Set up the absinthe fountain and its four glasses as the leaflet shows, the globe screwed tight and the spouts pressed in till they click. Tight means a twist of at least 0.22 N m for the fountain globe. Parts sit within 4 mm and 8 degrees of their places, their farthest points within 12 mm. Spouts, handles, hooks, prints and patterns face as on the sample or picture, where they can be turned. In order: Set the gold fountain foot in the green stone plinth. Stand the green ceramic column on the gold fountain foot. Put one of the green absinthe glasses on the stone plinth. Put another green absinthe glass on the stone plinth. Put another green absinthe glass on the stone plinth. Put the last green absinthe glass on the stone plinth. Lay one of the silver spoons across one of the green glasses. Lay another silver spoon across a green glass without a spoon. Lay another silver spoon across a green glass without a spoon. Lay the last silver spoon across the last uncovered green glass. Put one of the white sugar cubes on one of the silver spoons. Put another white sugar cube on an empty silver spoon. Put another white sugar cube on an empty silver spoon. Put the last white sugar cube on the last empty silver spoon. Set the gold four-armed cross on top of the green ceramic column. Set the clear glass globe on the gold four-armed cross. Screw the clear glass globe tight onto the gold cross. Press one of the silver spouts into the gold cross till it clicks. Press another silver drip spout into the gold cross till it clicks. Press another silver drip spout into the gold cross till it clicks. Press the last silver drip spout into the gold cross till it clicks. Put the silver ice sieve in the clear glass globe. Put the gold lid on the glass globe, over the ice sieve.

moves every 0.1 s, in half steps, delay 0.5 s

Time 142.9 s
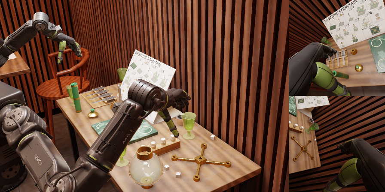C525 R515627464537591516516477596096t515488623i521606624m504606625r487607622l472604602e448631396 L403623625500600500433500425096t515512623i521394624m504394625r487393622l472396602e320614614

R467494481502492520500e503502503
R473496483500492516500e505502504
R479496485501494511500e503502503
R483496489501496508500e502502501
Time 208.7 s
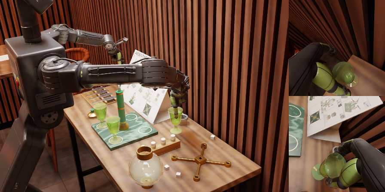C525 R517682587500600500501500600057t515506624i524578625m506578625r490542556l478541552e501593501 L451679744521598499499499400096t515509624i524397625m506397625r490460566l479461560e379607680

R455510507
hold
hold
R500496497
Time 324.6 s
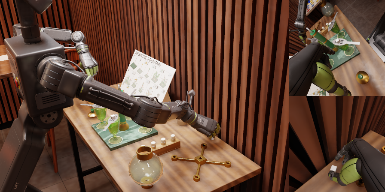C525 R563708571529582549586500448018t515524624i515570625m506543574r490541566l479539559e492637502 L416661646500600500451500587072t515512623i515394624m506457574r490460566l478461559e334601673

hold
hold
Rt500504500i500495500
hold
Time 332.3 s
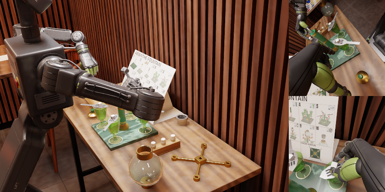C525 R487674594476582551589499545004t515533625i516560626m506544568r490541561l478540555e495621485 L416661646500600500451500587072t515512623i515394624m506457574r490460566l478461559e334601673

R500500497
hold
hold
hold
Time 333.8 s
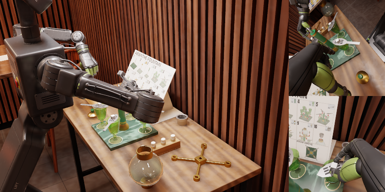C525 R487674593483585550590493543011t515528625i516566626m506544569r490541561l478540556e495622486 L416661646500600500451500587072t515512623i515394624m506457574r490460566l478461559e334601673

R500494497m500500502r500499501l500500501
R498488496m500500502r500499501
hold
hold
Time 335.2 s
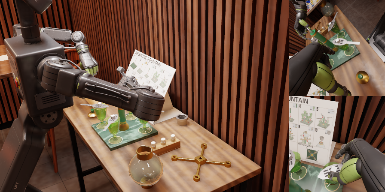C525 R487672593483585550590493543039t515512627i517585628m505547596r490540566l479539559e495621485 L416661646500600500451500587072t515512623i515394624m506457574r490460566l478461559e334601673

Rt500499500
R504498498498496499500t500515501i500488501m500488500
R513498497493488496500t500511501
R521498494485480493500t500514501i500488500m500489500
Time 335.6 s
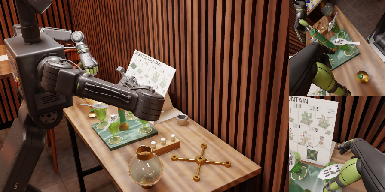C525 R487672593483585550590493543096t515489623i523605624m506603626r490540566l479539559e495621485 L416661646500600500451500587072t515512623i515394624m506457574r490460566l478461559e334601673

R525500495479472491500i500491499m500488500e514448509
R527500496476464485500t500505499i500489500m500488500e515442517
R527498496474460481500t500509499i500488500m500488500e514440521
R525500495475458480500t500510500i500488500m500488500
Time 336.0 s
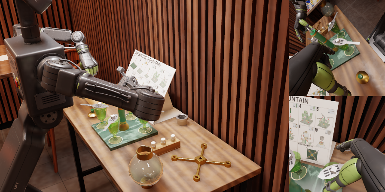C525 R488672593482586548589493546091t515493624i523598626m507600626r490540566l479539559e496620485 L416661646500600500451500587072t515512623i515394624m506457574r490460566l478461559e334601673

R523500493476458478500t500510500i500488500m500488500
R522502492478458477500t500511500i500495500m500489500
R522502492481462476500t500510500i500495500m500494500
R522502492485468480500t500499500i500499500m500499500
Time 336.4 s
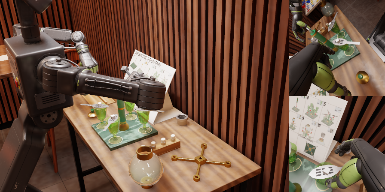C525 R493672592481594529575495566065t515505625i523585625m507585625r490540566l479539560e499608489 L416661646500600500451500587072t515512623i515394624m506457574r490460566l478461559e334601673

R521502494490474484500t501513497i499489498m499491497r500500499l500500499
R515502494493484489500t500504500i500498500m500499500r500500501l501500500
R508500496t502522495i499491498m500490497r500500499l500500499
Rt500498501i501504501m500504501r500500501l500500501
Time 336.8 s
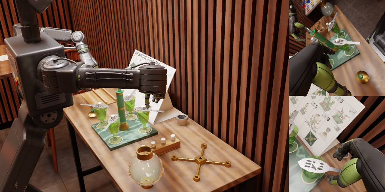C525 R499673590491599508551498586039t515518625i523573625m507571626r490540566l479539560e500599494 L416661646500600500451500587072t515512623i515394624m506457574r490460566l478461559e334601673

Ri501503501
Ri501505501
hold
hold
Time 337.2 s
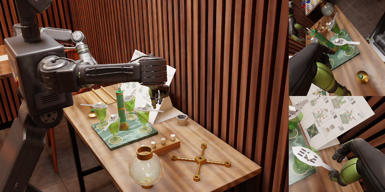C525 R503674589500600500536500593025t515526624i523566625m506566624r490540566l479539559e500596495 L416661646500600500451500587072t515512623i515394624m506457574r490460566l478461559e334601673

hold
hold
R498498496
hold
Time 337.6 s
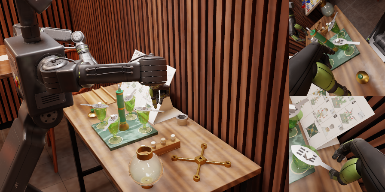C525 R503674589500600500536500593030t515525624i524569625m506569625r490540566l478539560e500596495 L416661646500600500451500587072t515512623i515394624m506457574r490460566l478461559e334601673

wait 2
R498512496
R499526494e501514506
R499530494e501514506 Le502502501
R500524497
R501516498
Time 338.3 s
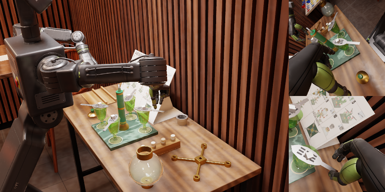C525 R503674589500600500536500593030t515524624i524569625m506569625r490540566l478539560e500596495 L416661646500600500451500587072t515512623i515394624m506457574r490460566l478461559e334601673

R500516497
hold
hold
hold
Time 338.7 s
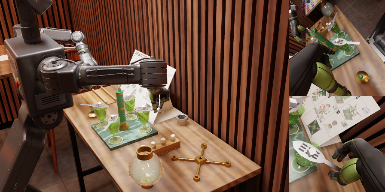C525 R503680588500600500536500593030t515524624i524569625m506569625r490540566l478539560e500599496 L416661646500600500450500587072t515512623i515394624m506457574r490460566l478461559e334601673

hold
R500498497t500506500i500495500m500496500
hold
Rm500496500
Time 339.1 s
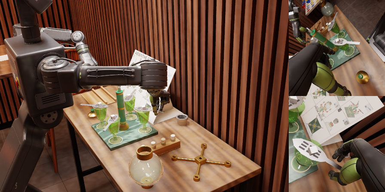C525 R503682588500600500536500593030t515524624i524569625m506569625r490540566l478539560e500601496 L416661646500600500451500587072t515512623i515394624m506457574r490460566l478461559e334601673

Rt500504500i500495500m500496500
Rt500504500i500495500m500496500
Ri500495500m500496500
Rt500504500i500495500m500496500
Rt500504500i500495500m500496500
Rt500504500i500497500m500496500
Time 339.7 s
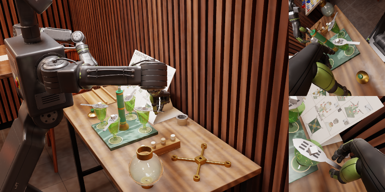C525 R503682588500600500536500593020t515530624i524564625m506565625r490540566l478539560e500601496 L416661646500600500451500587072t515512623i515394624m506457574r490460566l478461559e334601673

Rt500499500i500500499m500495500
Rt500505498i499497499m500499499r500500499l501500499
Rr500500498l501500498
Rt500507498r500500497l501500497
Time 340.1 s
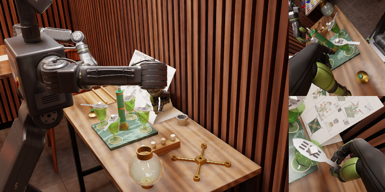C525 R503682588500600500536500593011t515534625i524559626m506560625r490540566l478539560e500601496 L416661646500600500451500587072t515512623i515394624m506457574r490460566l478461559e334601673

Rt500505499r500500497
Rm500498499l500501498
hold
hold
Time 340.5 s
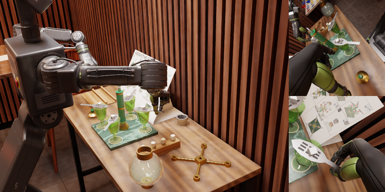C525 R503682588500600500536500593009t515534625i524558625m506558625r490540566l479539560e500601496 L416661646500600500451500587072t515512623i515394624m506457574r490460566l478461559e334601673

R501498498500502500500
R502498501500504500500
R502498501500504500500
Rt501505499i500497499m500498500r500501499
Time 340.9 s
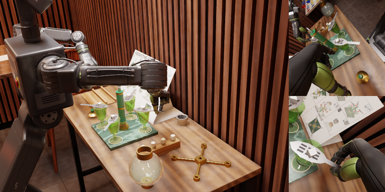C525 R503682588500600500536500593009t515535624i524558626m506559625r490540562l479540556e500601496 L416661646500600500451500587072t515512623i515394624m506457574r490460566l478461559e334601673

hold
hold
R497498497501502498500
hold
R500498497500502500500
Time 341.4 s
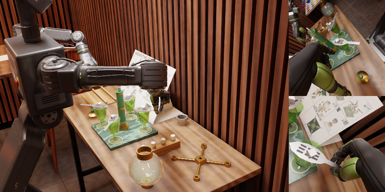C525 R504682588500600500538500592009t515534625i524557626m506559625r490540562l479540556e500601497 L416661646500600500451500587072t515512623i515394624m506457574r490460566l478461559e334601673

hold
hold
hold
Rt501503500i500499500m500499500
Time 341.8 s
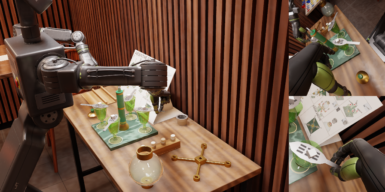C525 R503682588500600500539500592009t515534625i524557626m506559625r490541562l479540556e500601496 L416661646500600500451500587072t515512623i515394624m506457574r490460566l478461559e334601673

Rt501500500i500500501m500499500
Rt500498500i500502500m500502500
Rt500496500i500504500m500504500
Rt500490500i500512499m500511500r500500501l500500501
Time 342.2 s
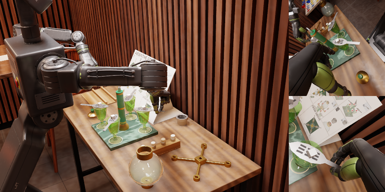C525 R504682588500600500540500592009t515534625i524557626m506559625r490541562l479540556e500601496 L416661646500600500451500587072t515512623i515394624m506457574r490460566l478461559e334601673

Rm500509500r500500502l500500502
Rt500494499i499507499r500499503
R498496499m500501500r500500502
R498490499r500500502l500500501
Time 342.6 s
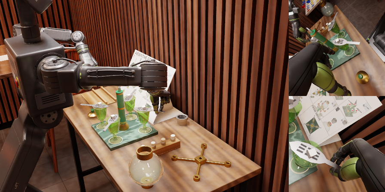C525 R504682588500600500540500592013t515532625i524559626m506561626r490541562l479540556e500601496 L416661646500600500451500587072t515512623i515394624m506457574r490460566l478461559e334601673

R498482496
R498472496
R500466497
R500476497l501499501
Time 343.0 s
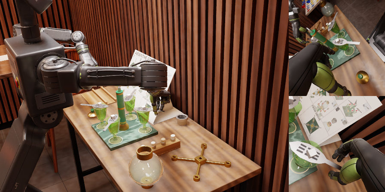C525 R504682588500600500540500592030t515524624i524569625m506570626r490540564l478540558e500601496 L416661646500600500451500587072t515512623i515394624m506457574r490460566l478461559e334601673

hold
hold
hold
R510490482500504500500t500488500i500513500m500513499 L520502488t500483502i500511502
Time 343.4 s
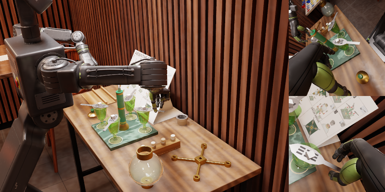C525 R503677588500600500540500592030t515524624i523569625m506569626r490541565l478540559e500598495 L416661646500600500451500587072t515512623i515394624m506457574r490460566l478461559e334601673

R520484462502508501500t500483500i500517500m500517499 L545506477
R538494435502514501500i500515500e488488441 L575508465t500485501i500512501
R552508411500522500500m500507500 L595510459t500490500i500511500
R561524400500528500500 L606508452t500489500i500511500
R561536397500532500500 L610506448500498500500t500487500i500511500e627498516
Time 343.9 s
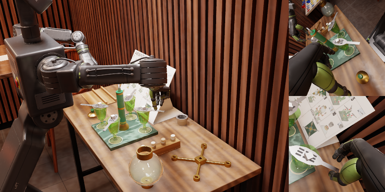C525 R504676588500600500540500592031t515524624i523569625m506570626r490541566l479539560e500597494 L417661646500600500450500587071t515512623i515394624m506457574r490460566l478461559e336601674

R561542400500536500500 L608502441t500489500i500511500e630492505
R561548403500538500500e477522453 L606500437501498498500t500491500i500511500
R566548409500536500500 L601500430500496497500t500497499i500506499
R571548413500534500500 L598500425t502475493i503526493m500500498r500500498l501500499
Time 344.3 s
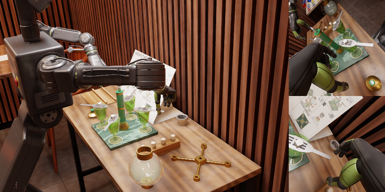C525 R513676573500600500552500586063t515508624i524586625m506586625r490541566l479539560e496598479 L434664639499600500451500587044t515493625i515411626m506457574r490460566l478461559e358602680

R571550419500532500500 L590504418t500495499i500508499m500499500r500500499l501500500
R568546426501526498500 L584502413501498498500t502474492i503526492m500500498r500500498l500500499
R552540442501518498500 L575506411t499512503i498489503m500500501r500500501l500500501e599500449
R536530462498512499500e505508509 L567510415m500500501e588500443
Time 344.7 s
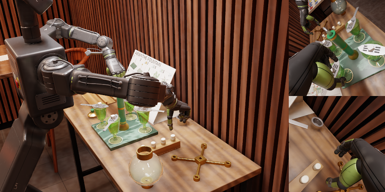C525 R526686552500600500572500569064t515507624i524586625m506586625r490541566l479539560e491603468 L457664626499600500449499586024t515480625i515425626m506457574r490460566l478461559e385600679

R517516483498506499500 L550514432
L532514454
L515508479
L502500494
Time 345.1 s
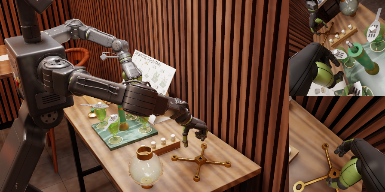C525 R543698533500600501586500551064t515507624i524586625m506586625r490541566l479539560e489607465 L479666606499600500448499585000t516461620i517446621m506457573r490460565l479461558e409601669

R497496500
hold
hold
hold
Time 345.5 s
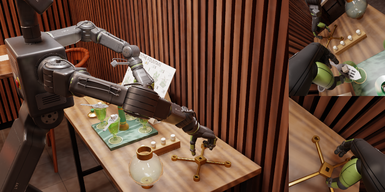C525 R545700531500600500587500549064t515507624i524586625m506586625r490541566l479539560e490608466 L488669595499600501448499585020t515477624i515430625m506456574r490460566l479461559e420602661

hold
hold
R496496502 L496498502
R496496505 L495498503
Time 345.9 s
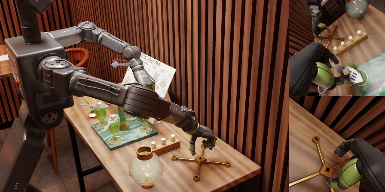C525 R545700531500600500587500549064t515507624i524586625m506586625r490541566l479539560e490608466 L488669594500600500448500585020t515478624i515429625m506456574r490460566l479461559e420603661

R496496505
hold
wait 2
L497510497500502500500
L497524497500504500500
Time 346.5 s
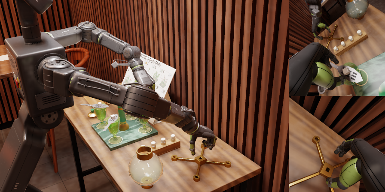C525 R545700531500600500587500549064t515507624i524586625m506586625r490541566l479539560e490608466 L488669595500600500448500585020t515478624i515429625m506456574r490460566l479461559e419603661

L497528497
L496524499
L497520500
L497514500
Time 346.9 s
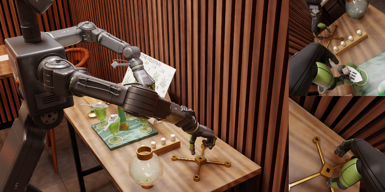C525 R545700531500600500587500549064t515507624i524586625m506586625r490541566l479539560e490608466 L488670595500600500448500586020t515478624i515429625m506456574r490460566l479461559e420603661

hold
hold
hold
Lt500494500i500504500
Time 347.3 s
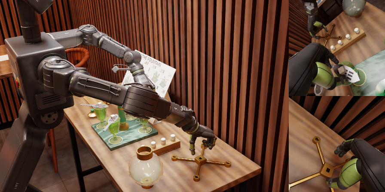C525 R545700531500600500587500549064t515507624i524586625m506586625r490541566l479539560e490608466 L487676594500600500449500586020t515478624i515429625m506456574r490460566l479461559e420607660

hold
Lt500494500i500504500
Lt500495500i500504500
Lt500496500i500504500
Lt500496500i500504500
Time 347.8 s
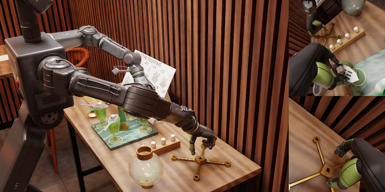C525 R545700531500600500587500549064t515507624i524586625m506586625r490541566l479539560e490608466 L487677594500600500449499586017t515475625i515431625m506456574r490460566l479461559e420608660

Lt500496500i501504500
Lt500496500i501504500
Lt499495500i500504500
Lt500498499i500502499
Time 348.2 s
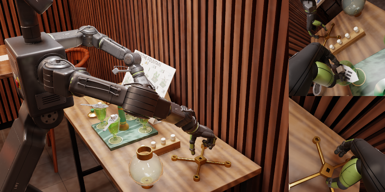C525 R545700531500600500587500549064t515507624i524586625m506586625r490541566l479539560e490608466 L487677594500600500449499586009t515470625i515435625m506456574r490460566l479461559e420608660

Lt500496498i500504498m500500498r500500498l500500498
Lm500500497r500500497
Lt501494499i501505499l500500497
Lm500500497r500500497
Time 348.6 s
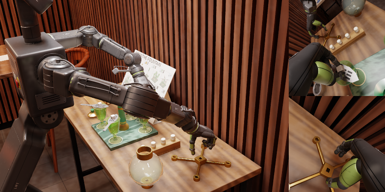C525 R545700531500600500587500549064t515507624i524586625m506586625r490541566l479539560e490608466 L487676594500600500449500586005t515467625i516438626m506456574r490460566l479461559e420608660

Lm500500497l500499498
hold
hold
L497496503m500500499r500499499
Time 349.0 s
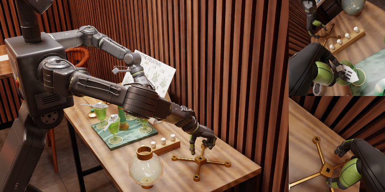C525 R545700531500600500587500549064t515507624i524586625m506586625r490541566l479539560e490608466 L487677594500600500449499586004t515466624i516439625m506456571r490460563l479461557e420608660

L495496506498498499500
L494496508498496499500
L494498508500496500500
Le504490498
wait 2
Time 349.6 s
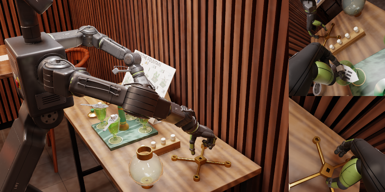C525 R545700531500600500587500549064t515507624i524586625m506586625r490541566l479539560e490608466 L487676595500600500449500586004t515466625i516438625m507456569r490459561l478460555e420608661

hold
Lt500496499i500504499
L497498500500502500500t500499500i500501500
L497496500t500501500i500499500
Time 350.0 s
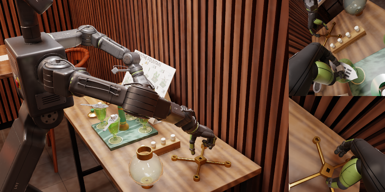C525 R545700531500600500587500549064t515507624i524586625m506586625r490541566l479539560e490608466 L487676596500600500447500585004t515466625i516438625m507456568r490459561l478460555e419606661

L497490500t500503500i500497500
L499478502t500505500i500495500
L499470502t500508500i499493500m500500502r500500502l500500502
L497478500t500506500i499497500m500501503l500501503
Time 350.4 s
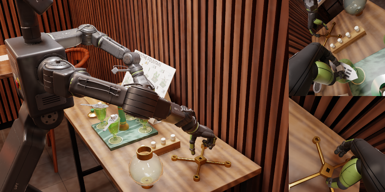C525 R545700531500600500587500549064t515507624i524586625m506586625r490541566l479539560e490608466 L487676596500600500448500586004t515466625i516438626m507456568r490459561l478460555e419606661

Lm500501504
Lm500501503r500500502l501501502
Lm500500502
R497500500t500507500i500494500m500495500 L495496503t500505500i500496500m500499502r500500502
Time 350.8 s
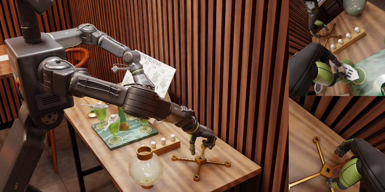C525 R545700531500600500587500549064t515507624i524586625m506586625r490541566l479539560e490608466 L487673596500600500448500585011t515471625i516433626m507456569r490459561l478460556e419604662

R495514493 L485488516t500510500i500490500l500500501
R493530486500498500500i500494500m500495500 L472478531r500501501
R493540489t500505500i500495500m500495500 L450474555r500501501
R494542498i500495500m500495500 L431476572e420484551
